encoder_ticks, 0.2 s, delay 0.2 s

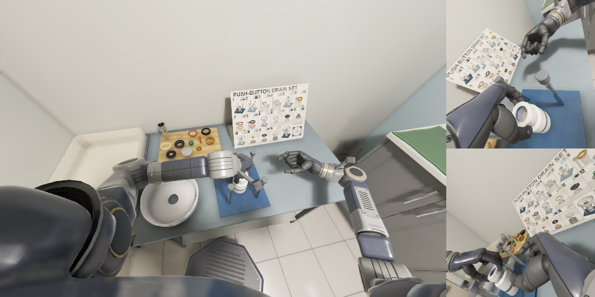R joints 57 38 -63 62 118 -82 -11, 476 -150 151, -42 90 -14, 90 43 0, 28, tips 15 17 124, 15 76 125, 7 44 74, -10 40 66, -22 39 59. L joints 33 50 -90 117 24 -84 51, 401 9 128, 0 0 -100, -91 42 1, 50, tips 16 -15 124, 24 -80 125, 6 -80 125, -10 -40 60, -21 -40 54. Torso joints 629. Base. Head 13 52. Camera 106 16 664, 60 14 -79, 23 -97 0
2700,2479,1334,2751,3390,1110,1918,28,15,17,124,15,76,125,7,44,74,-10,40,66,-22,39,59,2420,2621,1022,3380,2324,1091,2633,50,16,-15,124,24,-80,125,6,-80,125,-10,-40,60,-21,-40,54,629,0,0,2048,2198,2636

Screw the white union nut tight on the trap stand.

2700,2480,1334,2751,3390,1110,1919,27,15,17,125,15,76,125,7,44,74,-10,40,66,-22,39,59,2514,2759,1012,3269,2819,1361,1959,35,14,-23,124,23,-75,125,7,-77,124,-10,-41,58,-21,-41,51,629,0,0,2048,2198,2635
